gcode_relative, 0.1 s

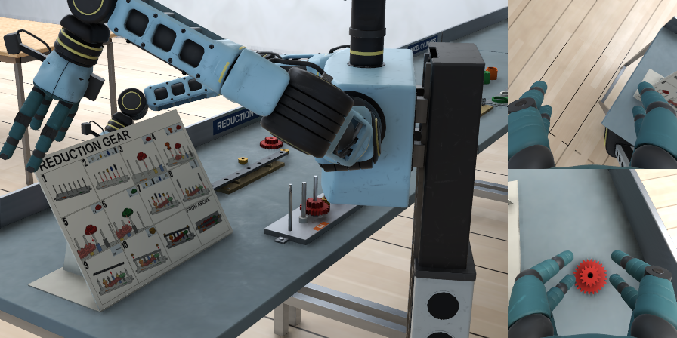R 687 -190 78, 40 50 -77, 79 -61 0, 47, tips 19 -32 131, 19 32 131, -19 32 131, -19 -32 131. L 488 465 402, 47 6 -88, 13 -99 0, 112, tips 19 66 131, 19 -66 131, -19 -66 131, -19 66 131. Base. Camera 19 1449 733, 16 -93 -34, -99 -16 0

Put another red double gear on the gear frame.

T1 G91 G1 X0.7 Y1.8 Z-7.4 A0.2 B0.1 C-1.7 S47.3
